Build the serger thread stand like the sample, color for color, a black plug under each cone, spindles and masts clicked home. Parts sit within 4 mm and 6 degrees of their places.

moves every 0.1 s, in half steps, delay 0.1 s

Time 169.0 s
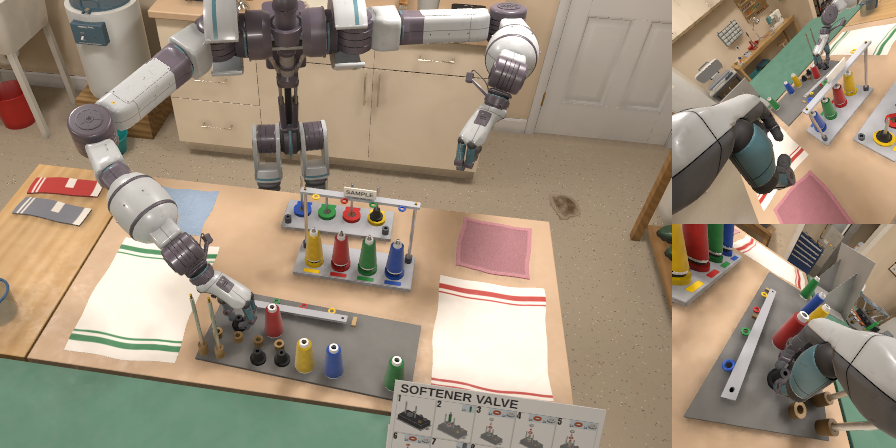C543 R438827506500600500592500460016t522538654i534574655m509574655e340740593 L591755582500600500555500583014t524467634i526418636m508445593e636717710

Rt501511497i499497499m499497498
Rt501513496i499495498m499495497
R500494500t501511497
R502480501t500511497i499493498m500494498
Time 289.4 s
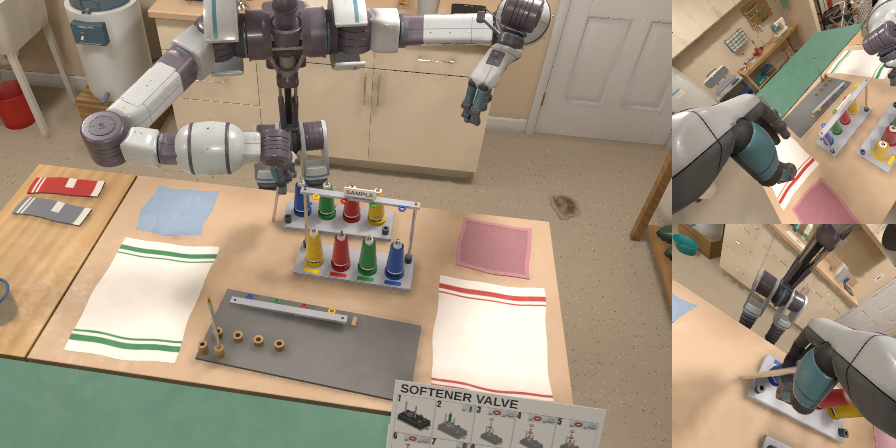C543 R465803608505600492518507598000t524546633i528563634m509554583e351741586 L591712582500600500555500584046t521475653i534409655m509409654e637714695

R497510503m500500502
R495512502501502503500i500499500
R497512501m500500501
R497510501502500501500
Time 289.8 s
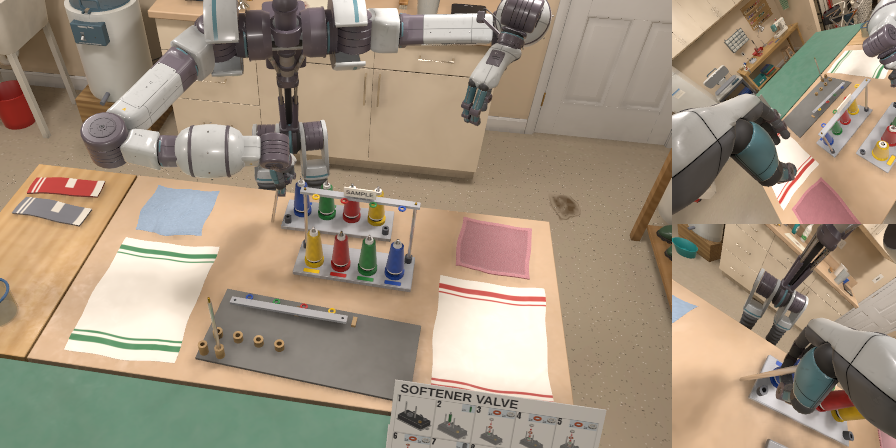C543 R464805609504600493518506598000t524546633i528564635m509554585e351742586 L591712582500600500555500584046t521475653i534409655m509409654e637714695

R497512501
R497512501
R500508500
R500504500
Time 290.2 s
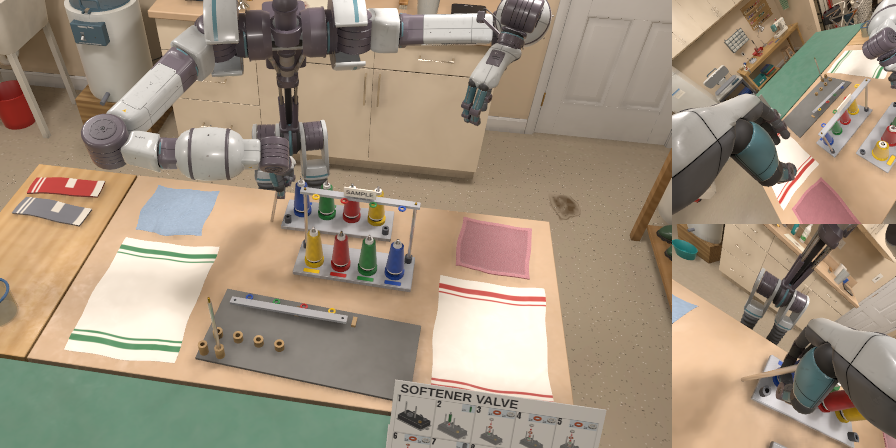C543 R463807609504600494518505598000t524546633i528564635m509554585e351743587 L591712582500600500555500584046t521475653i534409655m509409654e637714695

R500504500
R500504500
R500504500
hold
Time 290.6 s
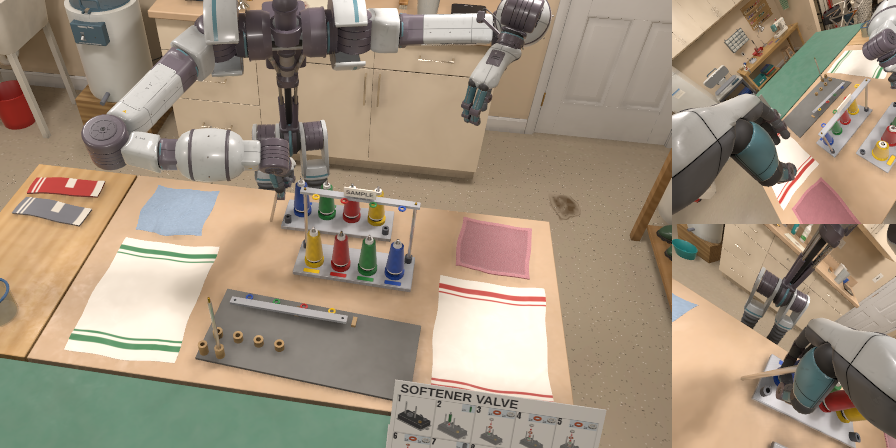C543 R463808609504600494518505598000t524546633i528564635m509554585e351744587 L591712582500600500555500584046t521475653i534409655m509409654e637714695

R500502500
R500502500
R500504500
R499504502
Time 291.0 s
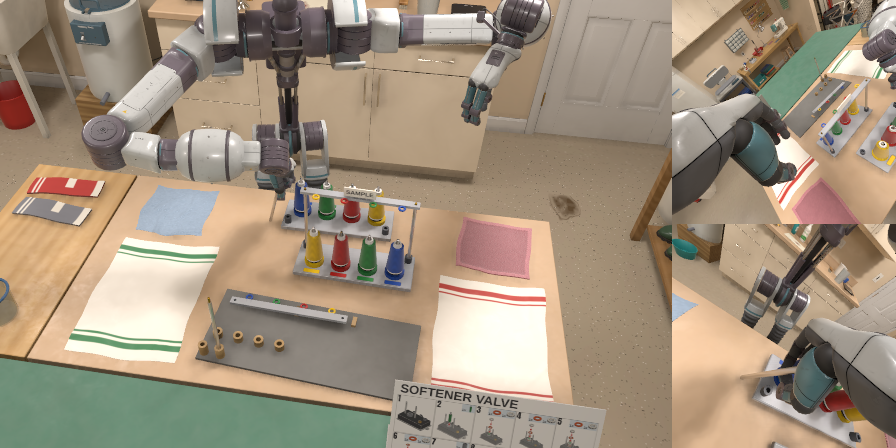C543 R463809609504600494518505598000t524546633i528564635m509554585e351744587 L591712582500600500555500584046t521475653i534409655m509409654e637714695

hold
R498502499
R498504499
hold
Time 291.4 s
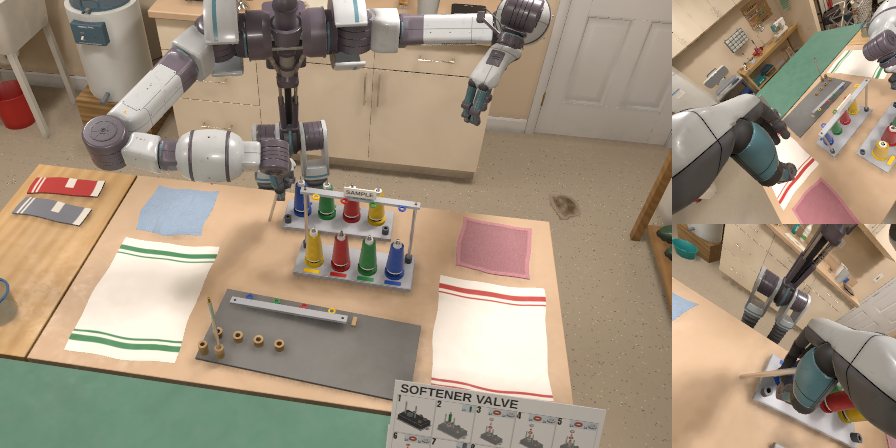C543 R463809609504600494518505598000t524546633i528564635m509554585e350745587 L591712582500600500555500584046t521475653i534409655m509409654e637714695

R500504500
hold
R500502500
R500502500
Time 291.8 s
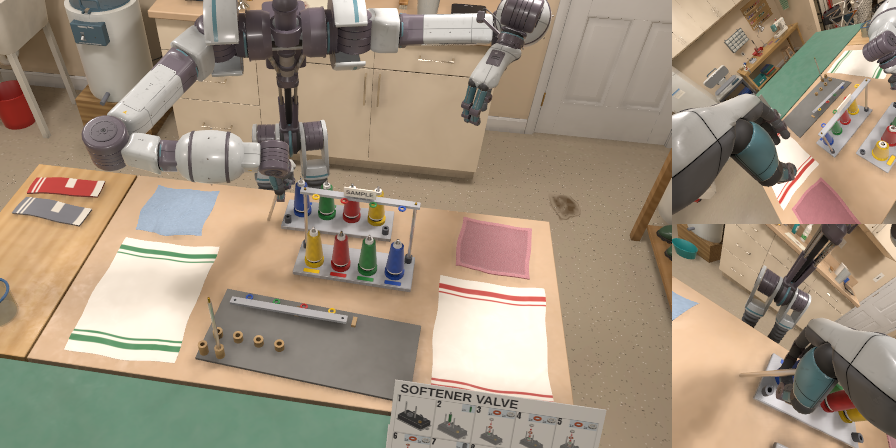C543 R463810609504600494518505598000t524546633i528564635m509554585e350745587 L591712582500600500555500584046t521475653i534409655m509409654e637714695

R500504500
hold
R499502502
R499502502e501494498
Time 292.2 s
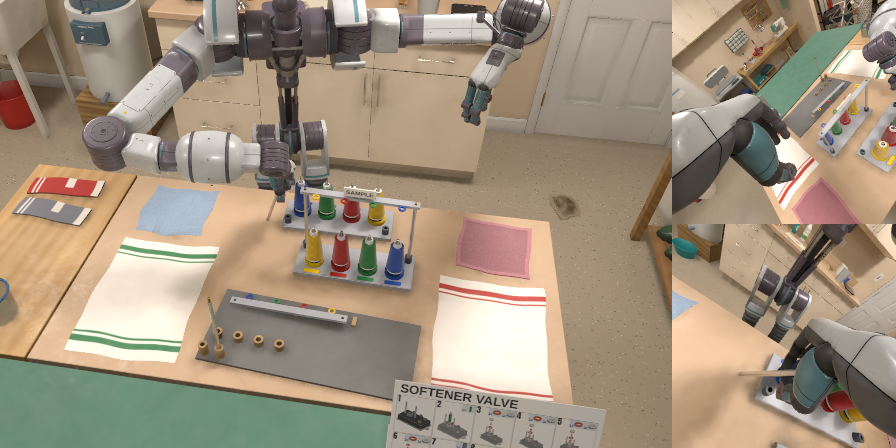C543 R463810609504600494518505598000t524546633i528564635m509554585e351745587 L591712582500600500555500584046t521475653i534409655m509409654e637714695

hold
hold
hold
R501498498
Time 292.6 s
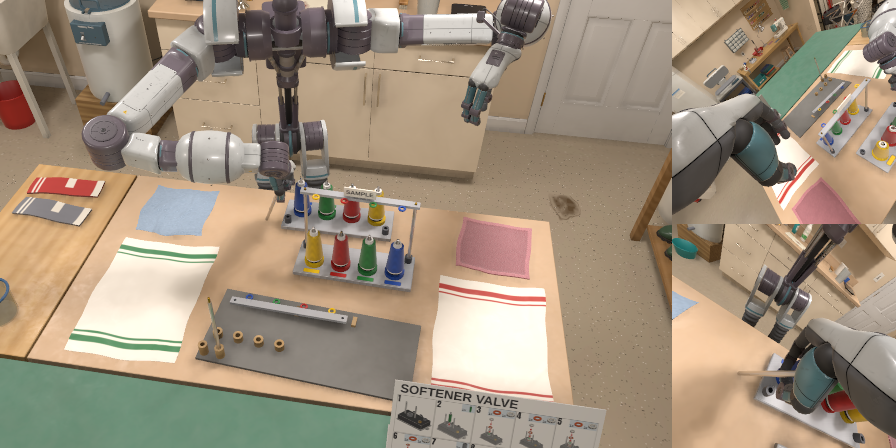C543 R463811609504600494518505598000t524546633i528564635m509554585e351744587 L591712582500600500555500584046t521475653i534409655m509409654e637714695

R501496498
R501492498
R502488501501502503500
R502484501502506505500
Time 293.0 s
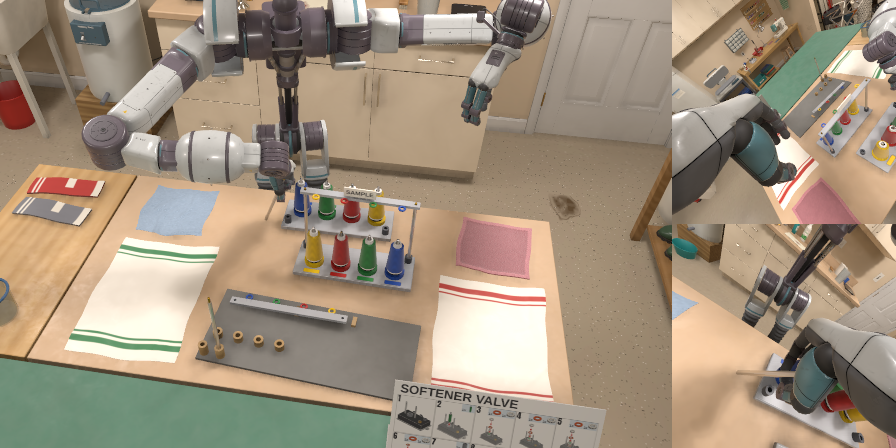C543 R463809609504600494518505598000t524546633i528564635m509554585e351744587 L591712582500600500555500584046t521475653i534409655m509409654e637714695

R501482498502508505500
R501482498504508506500
R498480499506510507500
R497480501505510509500
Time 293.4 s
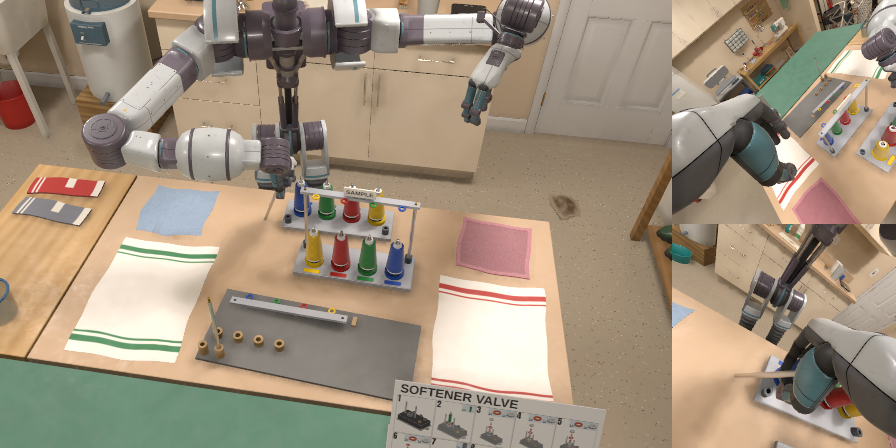C543 R463806609499600496523504597000t524546633i528564635m509554585e351742586 L591712582500600500555500584046t521475653i534409655m509409654e637714695

R496480500505512509500
R494482500505512509500
R494484500507512509500
R493486502508512507500
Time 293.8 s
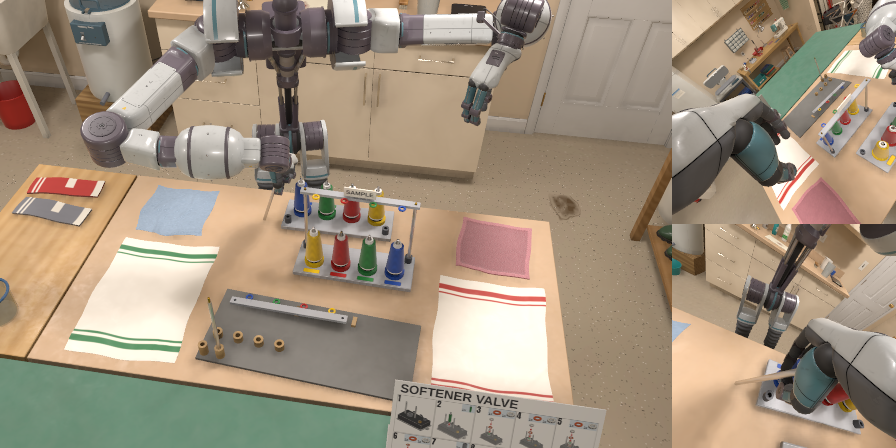C543 R462802609493600500531502595000t524546633i528564635m509554585e351740586 L591712582500600500555500584046t521475653i534409655m509409654e637714695

R491490501508512507500
R491494501508512507500
R491496501507512505500
R493498502507510505500e490494505
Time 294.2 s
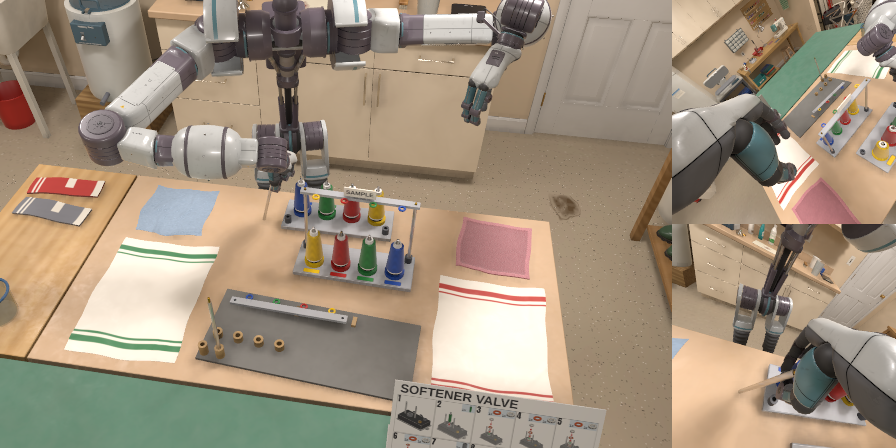C543 R460800610488599506539499592000t524546633i528564635m509554585e349740587 L591712582500600500555500584046t521475653i534409655m509409654e637714695

R493500502505506504500
R495500502504504501500
R496500500504504501500
R497500501
